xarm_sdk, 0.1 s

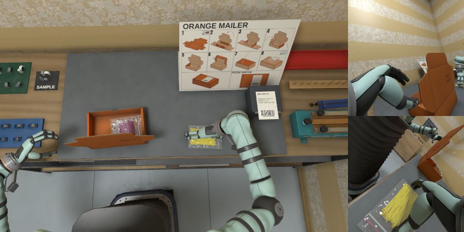R 410 -335 810, 0 -1 -100, 7 100 -1, 81, tips 12 -31 89, 18 110 89, 4 110 91. L 399 193 976, 14 -80 -58, -79 27 -55, 42, tips 13 -12 104, 18 -66 105, 3 -67 105. Base. Camera 222 -198 1808, 28 -2 -96, -9 -100 0
right.set_servo_cartesian([410.4, -334.7, 809.9, -179.5, -0.2, 175.8])
right.set_gripper_position(850)
right.move_thumb(12.4, -30.7, 89.2)
right.move_index(18.0, 110.3, 89.4)
right.move_middle(3.9, 110.4, 91.0)
left.set_servo_cartesian([399.3, 192.5, 975.6, -136.4, -36.5, -138.1])
left.set_gripper_position(441)
left.move_thumb(12.5, -12.2, 104.2)
left.move_index(17.6, -66.4, 105.4)
left.move_middle(3.2, -66.7, 105.3)
base.move(0.0, 0.0, 0.0)

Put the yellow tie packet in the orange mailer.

right.set_servo_cartesian([410.3, -334.6, 806.8, -179.5, -0.1, 175.7])
right.move_thumb(12.3, -30.9, 89.0)
right.move_index(17.6, 110.1, 89.2)
right.move_middle(3.9, 110.5, 91.0)
left.set_servo_cartesian([399.2, 192.6, 975.6, -136.4, -36.5, -138.1])
left.set_gripper_position(444)
left.move_thumb(12.6, -11.9, 104.2)
left.move_index(17.6, -66.5, 105.4)
left.move_middle(3.3, -66.3, 105.0)
base.move(0.1, 0.0, 0.0)
